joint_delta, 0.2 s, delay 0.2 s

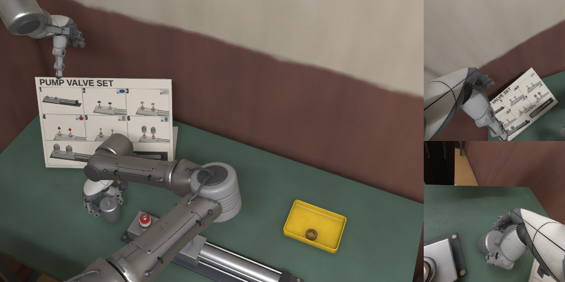R joints 74 52 -83 114 94 -57 -39, 539 -114 55, 9 -23 -97, -35 90 -25, 47, tips 14 21 134, 27 83 135, 8 85 136, -11 46 60. L joints 112 33 -68 62 -102 88 -127, 695 -44 480, 0 0 -100, -100 0 0, 104, tips 9 10 133, 25 -112 135, 6 -113 135, -11 -113 131. Torso joints 729. Camera -149 -529 1227, 64 10 -76, 15 -99 -1

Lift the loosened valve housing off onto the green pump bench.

R499500501498501501501504t500498500i500503500m500502500r500500500
